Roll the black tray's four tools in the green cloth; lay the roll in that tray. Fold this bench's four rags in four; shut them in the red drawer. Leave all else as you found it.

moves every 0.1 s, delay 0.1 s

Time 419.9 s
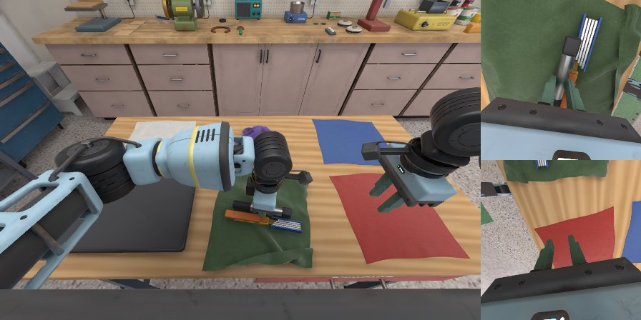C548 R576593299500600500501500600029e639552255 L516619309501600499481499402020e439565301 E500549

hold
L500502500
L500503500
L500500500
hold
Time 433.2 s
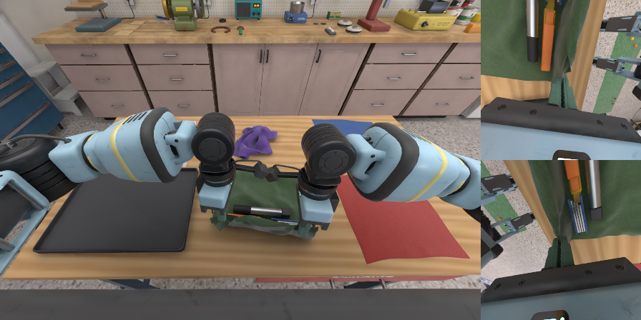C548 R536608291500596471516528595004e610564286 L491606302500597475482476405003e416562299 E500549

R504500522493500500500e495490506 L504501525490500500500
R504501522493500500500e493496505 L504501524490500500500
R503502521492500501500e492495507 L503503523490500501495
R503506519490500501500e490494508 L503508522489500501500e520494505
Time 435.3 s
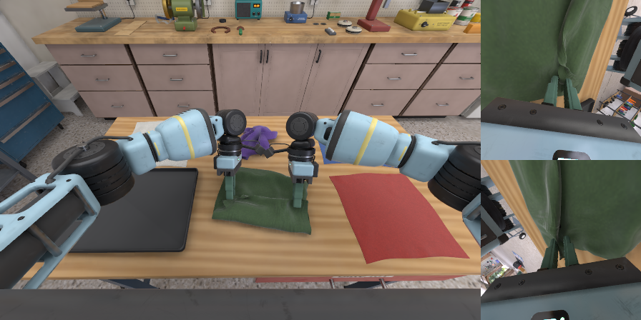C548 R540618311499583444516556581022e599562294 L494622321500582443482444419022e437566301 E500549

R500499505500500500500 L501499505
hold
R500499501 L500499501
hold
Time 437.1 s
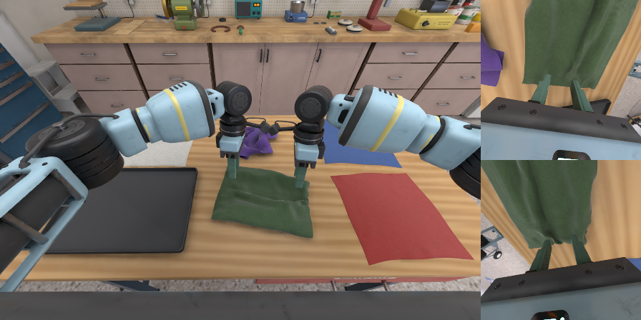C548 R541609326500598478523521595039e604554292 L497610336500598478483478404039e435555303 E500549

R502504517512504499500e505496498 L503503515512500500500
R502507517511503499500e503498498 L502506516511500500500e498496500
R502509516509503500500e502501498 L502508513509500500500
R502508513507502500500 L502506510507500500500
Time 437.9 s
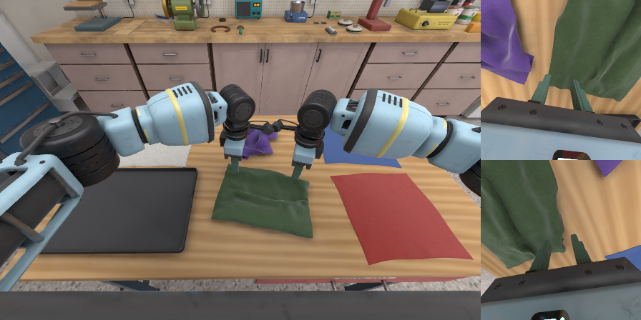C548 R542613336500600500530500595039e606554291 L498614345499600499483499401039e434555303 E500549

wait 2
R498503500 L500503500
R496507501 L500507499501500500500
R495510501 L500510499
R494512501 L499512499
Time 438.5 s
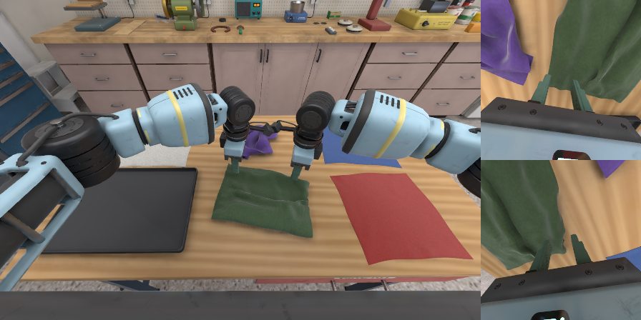C548 R541615336500600500530500595039e604555292 L498616345499600500483500401039e434556303 E500549

R493513501 L499513499500500499500
R494512501500501500497 L499513499
R495510501500501500497 L500510499
R496508500 L500508499
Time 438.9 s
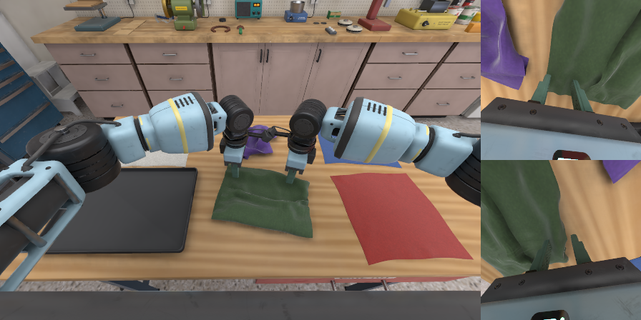C548 R539620336500600500531500595036e602558293 L498621344500600500483500401039e434559302 E500549

R498504500
hold
hold
hold
hold
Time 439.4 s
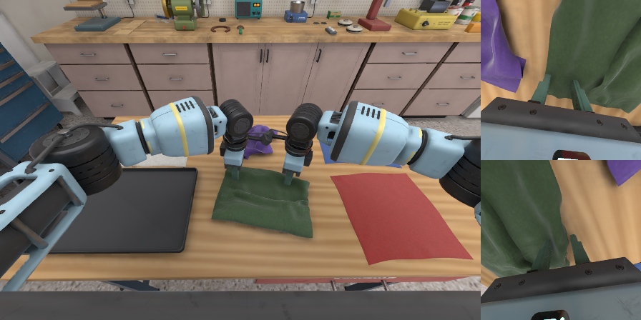C548 R538622336500600500531500595036e601558293 L498622344500600500483500401039e434560302 E500549

R500501500 L500501500
R500502500 L500502500
R500503500 L500503500
R500504500 L500504500
R500504500 L500504500
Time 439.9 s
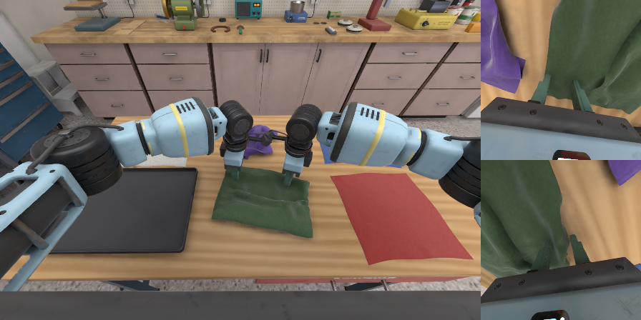C548 R538623336500600500531500595036e601559293 L498623344500600500483500401039e434560302 E500549

R500504500 L500504500
R500504500500500500496 L500504500500500500492
R500504500 L500504499
R500504500500500500494 L500503498500500500490
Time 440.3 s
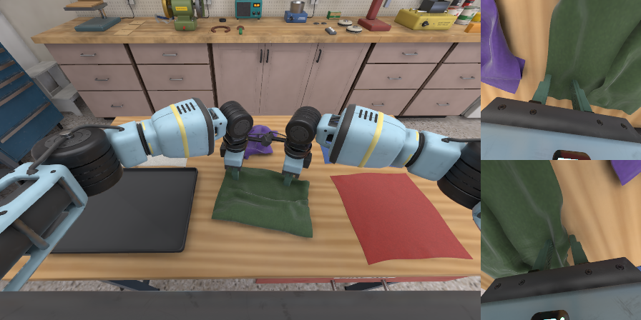C548 R538624337500600500531500595032e601560293 L498624344500600501483501401032e434560302 E500549

L499503497
R501504500500500500493 L499504498500500500494
L499504498
R501503500500500499496 L499503498499500500494
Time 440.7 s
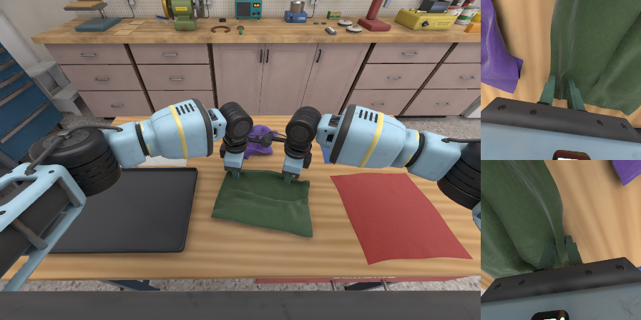C548 R538624336499600500531500595021e601560293 L498624343501600501483501402022e433560302 E500549

L499503497
R501503501500500499494 L500503497500500500495
R501504500 L500504497
R500503500500500500494 L499504496499500500494
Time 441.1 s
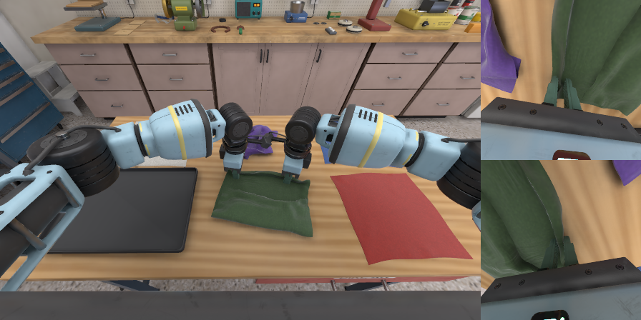C548 R538624336500600500530500595012e601560293 L498623342501600501483502402012e432560302 E500549

R500503500500500500494 L499503495499500500494
R501504500 L499503495499500501495
L499504497499500501495
R501503500 L499504498499500500495
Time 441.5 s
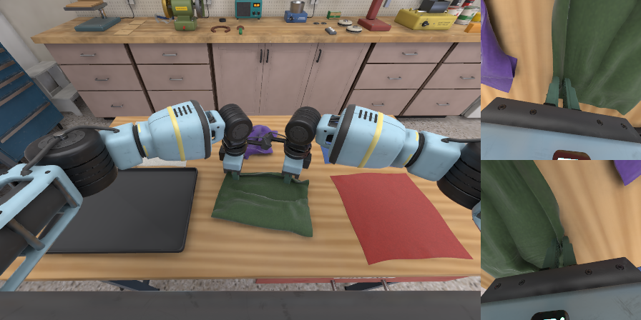C548 R538624336500600500530500595009e601560293 L497623341500600501483501401009e431561302 E500549

hold
hold
hold
R500498499500499500500 L499499498
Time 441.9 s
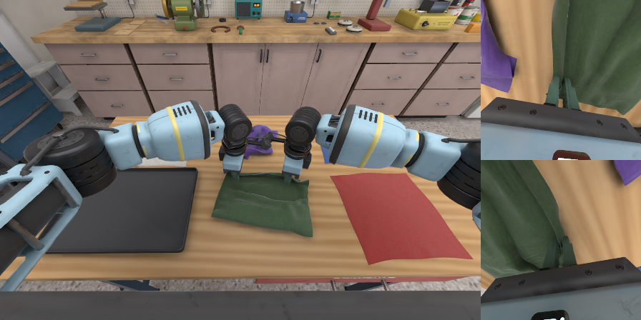C548 R538624336500600500530500595009e601560293 L497623341501600501483501402009e431561302 E500549

R500491497500498500500 L499494496499500501500
R500483495500498500500 L499487495
R499478493500497500495 L499482493
R498478491 L498481491
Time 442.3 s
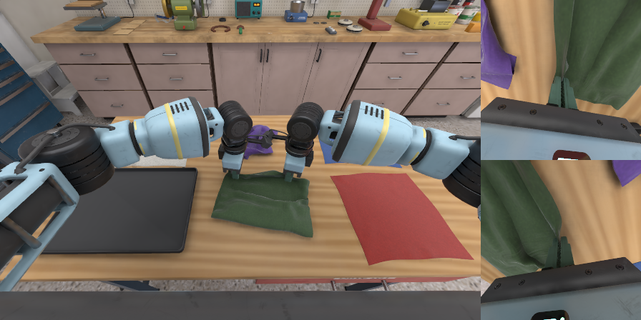C548 R537618334500600500527500596003e603557292 L497618338500600500483500402003e429558302 E500549

R498479489501498500500 L498482490
R498478487 L498481489500500501500
R498478485501500500500 L498481486501500501500
R497480481501500499500 L497482483503500500500
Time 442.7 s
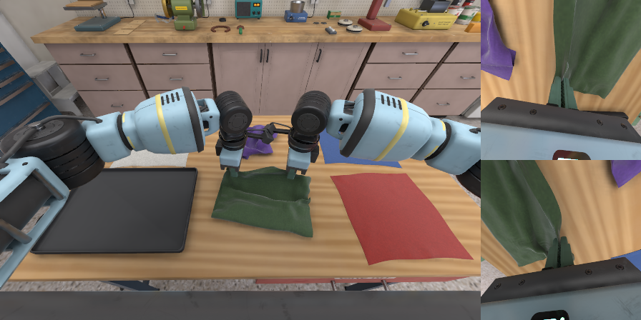C548 R537608328500600501526499597003e605553291 L496610333499600501483501402003e426555302 E500549

R496481479502500500500 L496483482505500500500
R496483477503500500500 L496486480505500500500
R497488476503500500500e506492497 L497490479505500500500e488492499
R496494476502499500500e505494498 L497494478506500500500
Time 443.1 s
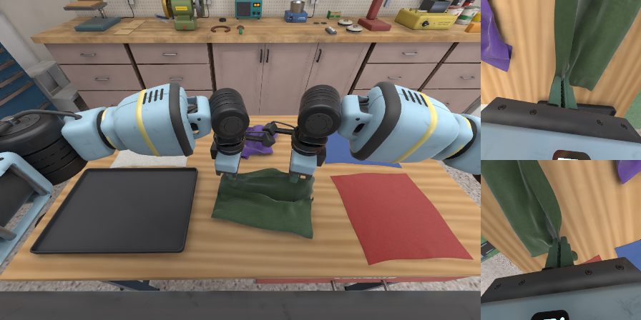C548 R535601318500600506525494597003e608550290 L495604325500600509483509402003e420551301 E500549

R496497475501499500500 L496497476506500500500
R495498473502498500500 L495499475506500500500
R495498473503497499500 L495499475507500500500
R496500473503497499500 L496500475508500500500
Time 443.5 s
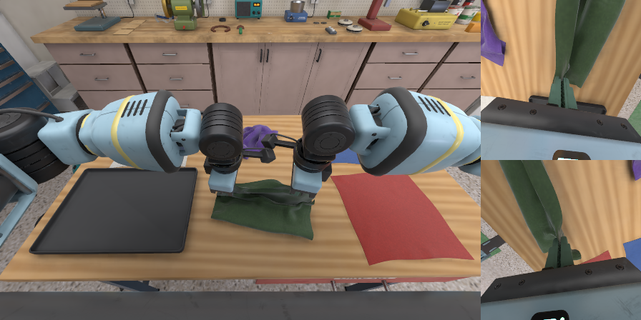C548 R533600307500600509523491597003e609549289 L493603314500598519483519403003e416550300 E500549

R496502475503497500500 L496502476508500500500
R496508476503498500500 L496507477508500500500
R496514477503499500500 L496512478508500501490
R496518479504499500500 L497516480508500500500
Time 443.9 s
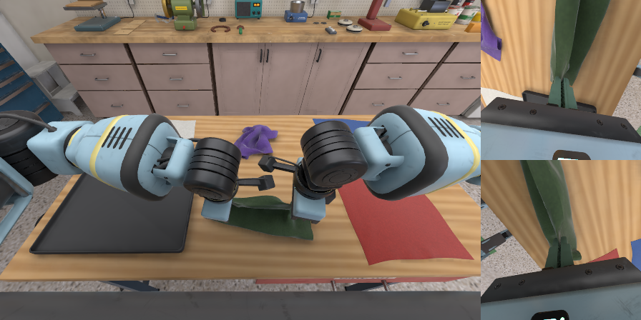C548 R532604295500599515519486597003e609551289 L491606303500594533483533407003e416552300 E500549

R497520482505499500500 L498518484508500500500
R498522486506499499500e495511501 L498518489507500500500e506508500
R499522490506500499500e495511501 L499519492506500500500
R499522493506500500500e496514500 L499519494506500500500
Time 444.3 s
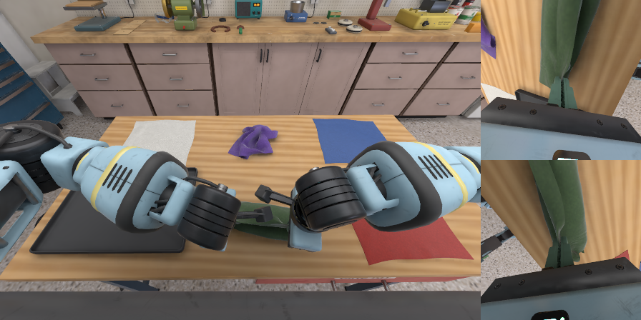C548 R531612290501598522519478596003e607557290 L491613299500591542483541410003e418556300 E500549

R499523494506500500500 L499520495505501500500
R499519496505500500500 L499516497504500500500
R500514497504500500500 L500512498503500500500
L500507499
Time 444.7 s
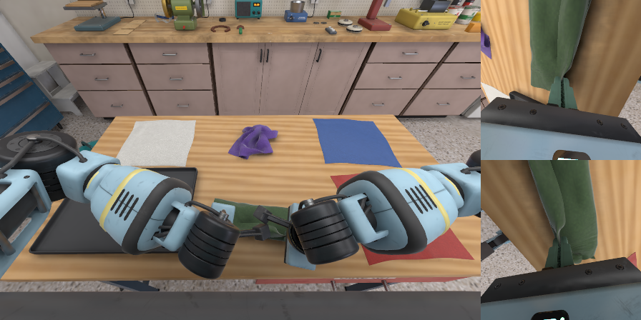C548 R530620288500596529519472594003e605563290 L490620298500588548483547413003e419561299 E500549

R500502500501500500500
hold
hold
R500500498498500500500
R500500496496500500500 L500500500499500500500
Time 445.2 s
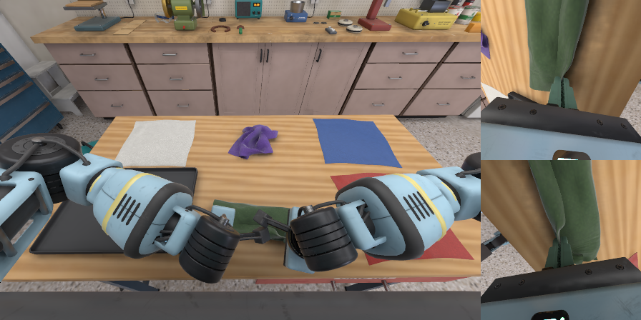C548 R530621287500596529519472594003e605563290 L490621297500588548483547414003e419562299 E500549

R499500495494500500500 L500500499498500500500
R499500493493500500515 L500500498498500500515
R499501491492500500500 L499500494497500500500
R499501490491500500515 L498500490495500500514
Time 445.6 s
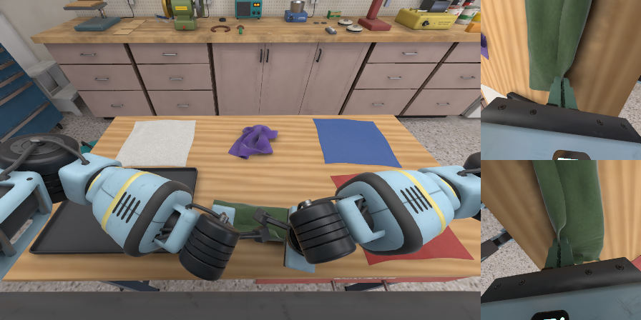C548 R530621285500598521519480596016e606563289 L490621297500589546483545412016e419562299 E500549

R498499489489500500500 L498499488491500500500
R498499487488500500500 L497499486487500500500
R497499484487500501500 L497499484486500500500
R498498484488500501500 L497498482486500500500
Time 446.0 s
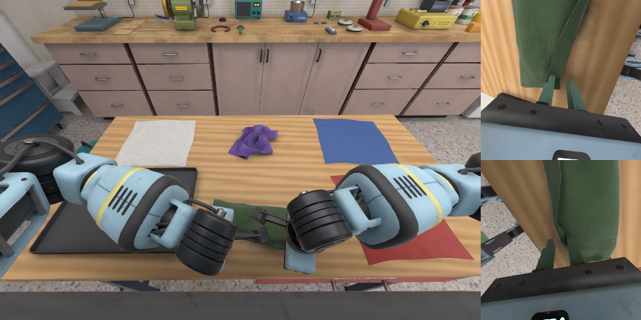C548 R529620280500600504519496598024e606564289 L489620291500595532483531407024e416562298 E500549

R499495489490500500500 L499495485487500501500
R500492494491500500500 L499491491490500501503
R500487499492500500500e502490502 L500486496492500500503
R501483501494500500503 L500484498494500500500
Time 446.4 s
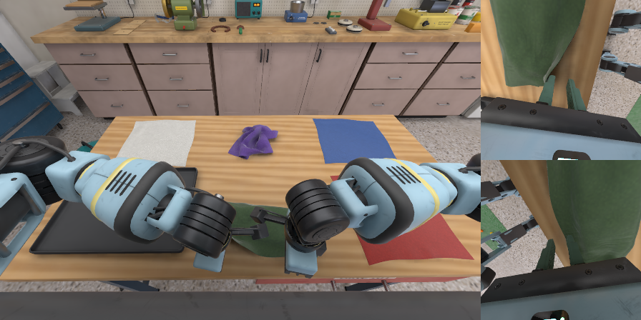C548 R529618275500599489519511598024e606562289 L488617286499599515482515403027e414561298 E500549

R502484502 L501485499495500500500
R503487503499500501507 L502487500496500499505
R503489506 L503489503496500499500
R503490510501500502505 L504490506497500498510e498492501
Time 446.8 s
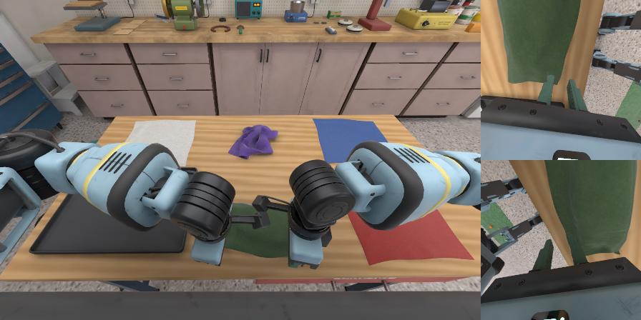C548 R530611277499599485519514597032e608558289 L489611285501600508483508402031e414558299 E500549

R504490513501500502500 L504491509497500498500
R505491513501500503506 L505492510497500498506
R505492514502500503500 L505492511497500497500
R506493515502500503504 L505492511498500496505
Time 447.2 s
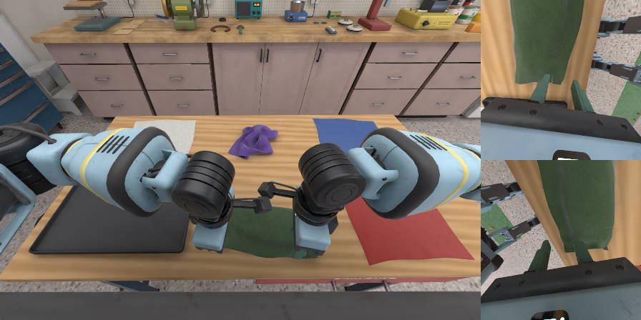C548 R532607283495599487518513597043e612556287 L491607290504600502483503402043e413556299 E500549

R505493515502500503500 L505494511498500497500
R504495513501501503503 L505495510498500497500
R503497510501500502500 L505496508
R503498508501500502500 L503498506500500498500
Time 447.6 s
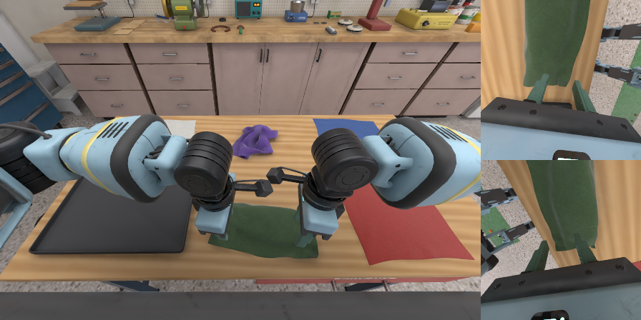C548 R533605288491599489518512598050e615555285 L493604294508600500483501401048e412555298 E500549

L502499503
L500500501500500500503
R500500500
hold
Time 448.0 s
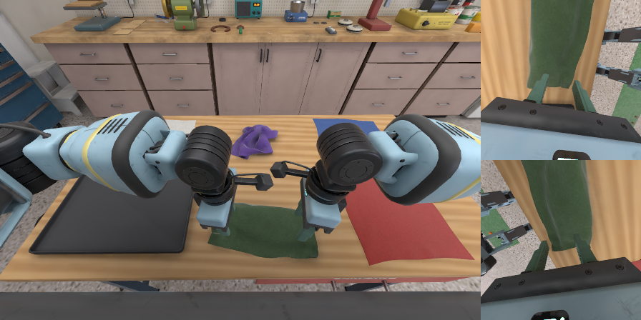C548 R534604289490599490518512598050e616555284 L494604295509600500483502402051e412555298 E500549

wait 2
L501500500
R502500500 L502500500 B500502500
R504500500 L504500500 B500504500
R505500500 L505500500 B500505500
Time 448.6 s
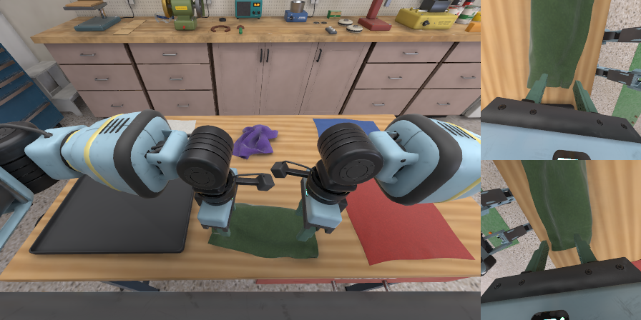C548 R535604289490599490518512598050e617554283 L495604295509600500483502402051e413555299 E500549

R506500500 L506500500 B500507500
R509500500 L509500500 B500509500
R510500500 L510500500 B500510500
R512500499 L511500500 B500512500
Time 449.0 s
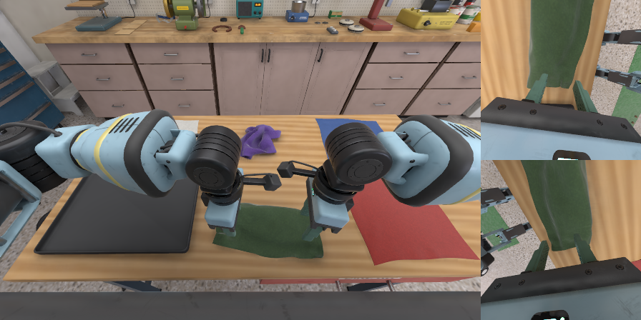C548 R538604289490599490518512598050e620554281 L498604295509600500483502402051e417555300 E500549

R513500499 L513500500 B500513500
R514500500 L514500500 B500514500
R515500500 L515500500 B500515500
R516500500e512494487 L515500501 B500515500
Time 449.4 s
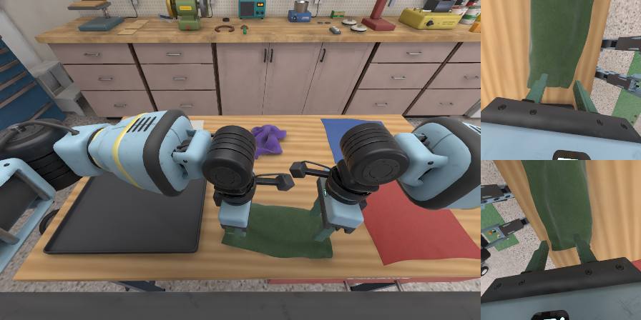C548 R544604289490599490518512598050e625554276 L504604295509600500483502402051e423556301 E500549

R516500500 L516500500 B500516500
R517500500 L517500500 B500516500
R517500500 L516501500 B500516500
R516499500 L516500500 B500516500
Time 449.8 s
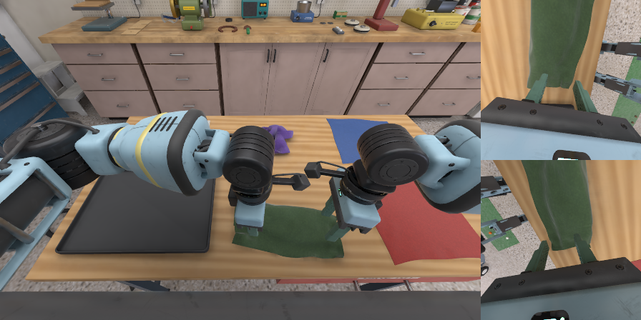C548 R552604290490599490518512598050e631552270 L512604295509600500483502402051e431556302 E500549

R516500500 L516500500 B500516500
R516500500 L515500500 B500516500
R515500500 L515500500 B500515500
R514500500 L514500500 B500514500
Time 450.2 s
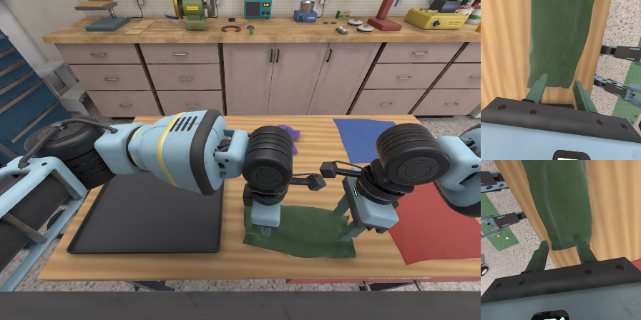C548 R559604290490599490518511598050e636551263 L519604295509600500483502402051e438556303 E500549

R513500500 L513500500 B500513500
R512500500 L512500500 B500511500
R509500500 L509500500 B500510500
R509500500 L508500500 B500508500
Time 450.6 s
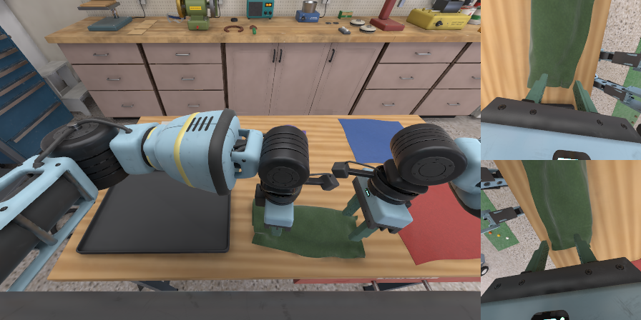C548 R563604290490599490518511598050e637551259 L523604295509600500483502402051e442556302 E500549

R507500500 L507500500 B500507500
R505500500 L505500500 B500505500
R503500500 L503500500 B500503500
L502500500
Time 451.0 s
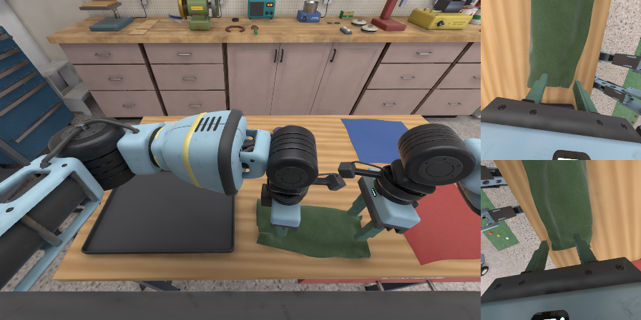C548 R565604290490599490518511598050e639550257 L525604295509600500483502402051e444556302 E500549

hold
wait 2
R500500500
hold
hold
